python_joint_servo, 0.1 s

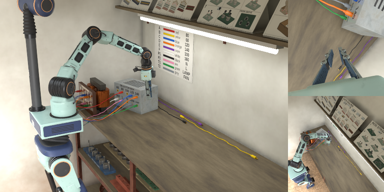R joints -39 47 -41 81 39 57 30, 627 155 169, 14 8 -99, 65 75 15, 25. Torso joints 424. Base. Camera -510 -1988 966, 43 84 -31, 89 -46 -1
arm.servo_j([-0.677, 0.823, -0.717, 1.422, 0.685, 0.986, 0.522])
arm.gripper.move(0.025)
torso.move(0.424)
base.move(0.000, 0.000, 0.000)

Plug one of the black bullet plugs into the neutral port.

arm.servo_j([-0.567, 0.893, -0.737, 1.308, 0.732, 1.012, 0.650])
